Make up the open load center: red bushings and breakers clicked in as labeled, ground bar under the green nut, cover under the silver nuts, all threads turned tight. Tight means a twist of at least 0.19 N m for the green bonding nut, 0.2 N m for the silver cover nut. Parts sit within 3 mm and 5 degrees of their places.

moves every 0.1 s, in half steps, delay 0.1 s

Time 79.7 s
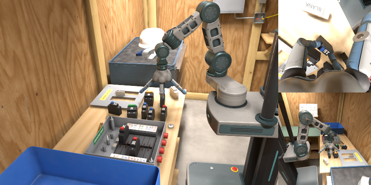C528 R522659537500600500483500401040t500470658i624500638m500530659r376500639e579549541

Rt500515492i495500505m500475486r505500505
Rt500519491i493500506m500471485r507500506
R500496500i493500506r507500506
R498476500t500519492i493500506r507500506
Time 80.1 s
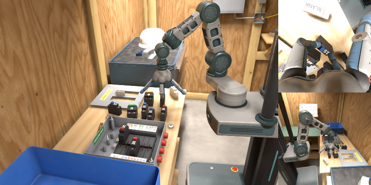C528 R522659537500600500483500401038t500471656i620500642m500528657r380500642e579549541

R498450496i493500505m500472485r507500505
R493424480i494500504r506500504
R483410461
R469420434500502500500i494500504r506500504
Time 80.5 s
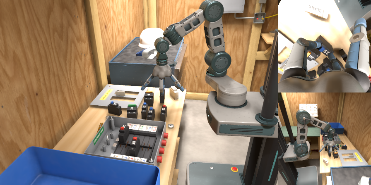C528 R521649535500600500483500401037t500471656i612500648m500528657r389500648e583548541

R460440409i493500504r507500504
R454466393500502498500
R452484387500502498500
R452492387500504500500i495500502r504500502
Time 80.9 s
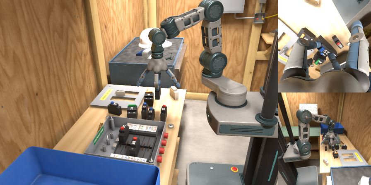C528 R513635517500600501482501402037t500471656i605500652m500528657r395500653e579547537

R452494387t500518492i495500502r504500502
R452496387500502500500
R450496387500502500500i496500502r504500502
R450496387498504500500
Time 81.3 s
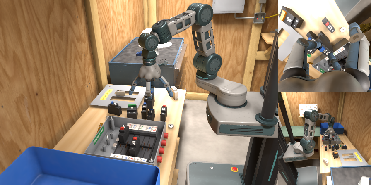C528 R502634493501600501479501402037t500471656i599500655m500528657r399500654e563549525

R452494389
R452494389500502502500e439530426
R452494387500504502500
R452496387
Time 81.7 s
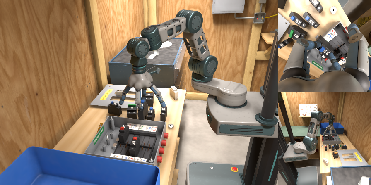C528 R491633469501600501477502403037t500471656i597500656m500528657r402500656e548555510

R450498389498502502500
R455500395498502502500
R461504406500502502500
R471512432500502502500
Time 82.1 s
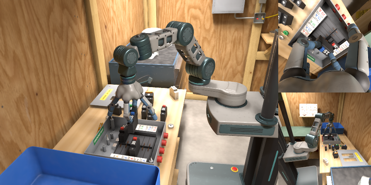C528 R481633445501600501475501403037t500471656i597500656m500528657r402500656e535562491

R481518459
R491510485
hold
hold
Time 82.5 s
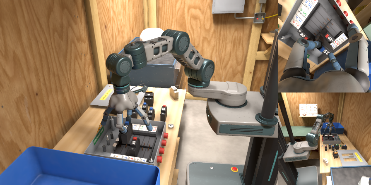C528 R476635434501600502474502403037t500471656i597500656m500528657r402500656e530567481

hold
hold
hold
R502522502498502500500
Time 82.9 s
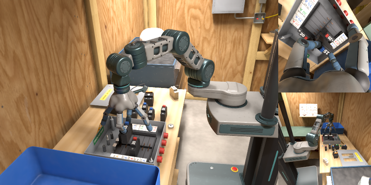C528 R476635434500600501474501403037t500471656i597500656m500528657r402500656e531567481

R500544504
R500558504
R502562502e494524504
R504554500e494522500
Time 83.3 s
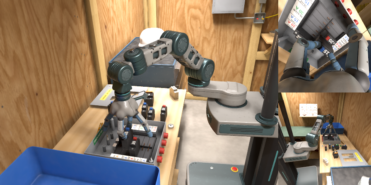C528 R477645435500600501473501404037t500471656i597500656m500528657r402500656e530569482

R504538502498500500500
R504528500
R502524500
R500518500
